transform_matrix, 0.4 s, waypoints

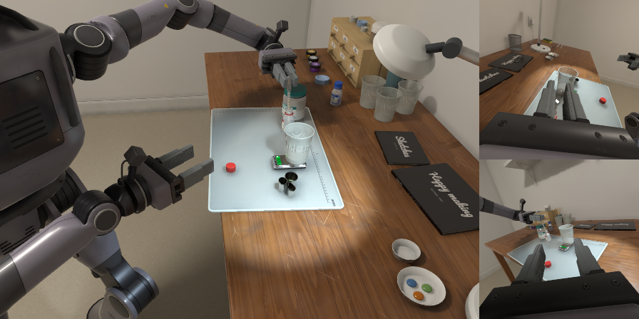R 349 257 149, 14 99 1, 99 -14 -1, 52. L 298 661 149, 80 -58 -17, -58 -81 0, 18. Camera 791 -167 606, -50 63 -60, 78 62 0
right matrix: 0.005 0.990 0.143 0.349 -0.009 -0.143 0.990 0.257 1.000 -0.007 0.008 0.149; gripper: 0.052
left matrix: 0.138 -0.583 0.801 0.298 -0.095 -0.812 -0.575 0.661 0.986 0.003 -0.168 0.149; gripper: 0.018

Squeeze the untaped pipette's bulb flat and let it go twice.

left matrix: 0.138 -0.583 0.801 0.298 -0.096 -0.812 -0.575 0.661 0.986 0.003 -0.168 0.146; gripper: 0.000
